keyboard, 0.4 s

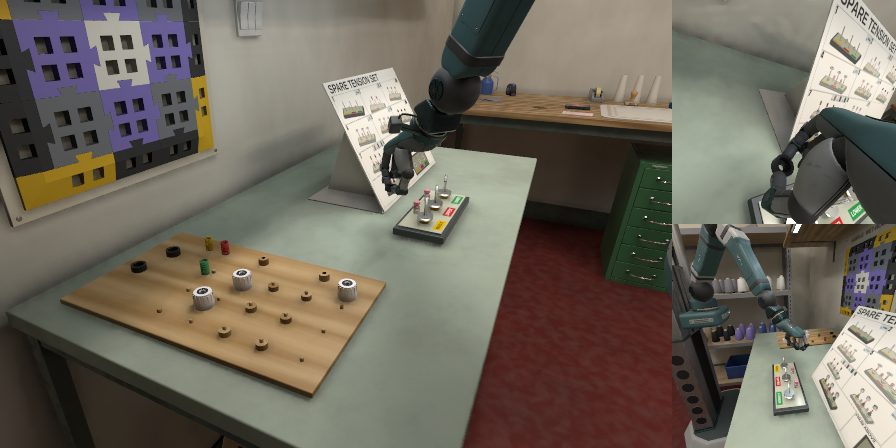R 107 290 770, -13 99 -5, -28 1 96, 10, tips 18 29 106, 18 63 108, 7 44 64. Base. Camera 375, 0 42 91, 100 0 0

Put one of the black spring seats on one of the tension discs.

> d67 f1 w67 e8 x4
